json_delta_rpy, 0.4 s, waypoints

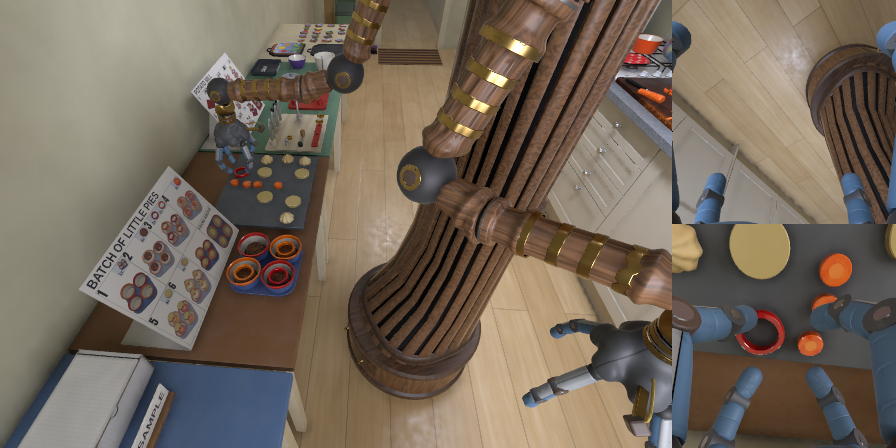R 574 -504 82, 0 1 -100, 88 47 0, 72, tips 0 -46 179, 46 0 179, 0 46 179, -46 0 179. L 110 589 223, 0 0 -100, 97 -25 0, 195, tips 0 110 179, 110 0 179, 0 -110 179, -110 0 179. Base. Camera 580 623 841, -23 -66 -72, -94 34 -1

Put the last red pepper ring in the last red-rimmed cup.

{"right": {"position": {"x": 5.4, "y": -34.5, "z": -7.6}, "rotation": {"roll": -0.6, "pitch": -0.1, "yaw": -3.3}, "thumb": {"thumb_x": 0.0, "thumb_y": 0.3, "thumb_z": 0.0}, "index": {"index_x": -0.8, "index_y": 0.0, "index_z": -0.1}, "middle": {"middle_x": 0.0, "middle_y": 0.1, "middle_z": -0.1}, "ring": {"ring_x": 0.8, "ring_y": 0.0, "ring_z": -0.1}}, "left": {"position": {"x": 0.1, "y": -0.7, "z": 0.6}, "rotation": {"roll": -0.1, "pitch": -0.3, "yaw": -0.8}}, "base": {"forward": -0.2, "left": 0.5, "turn_left": 0.0}}
